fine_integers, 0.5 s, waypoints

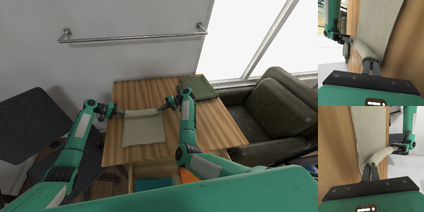R 651 -94 835, -1 86 -51, -9 51 86, 5. L 652 132 830, 0 -86 -51, -4 51 -86, 6. Base. Head -9 49. Camera 133 -11 1476, 65 -10 -75, -15 -99 0
65134,-9388,83528,-1257,26971,15372,478,65221,13179,83036,499,-27164,15475,640,0,0,0,-1487,8507

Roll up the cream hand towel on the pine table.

65061,-9400,83535,-1216,26998,15400,0,65248,15078,83107,362,-27159,15450,906,21,-13,0,-1473,8493
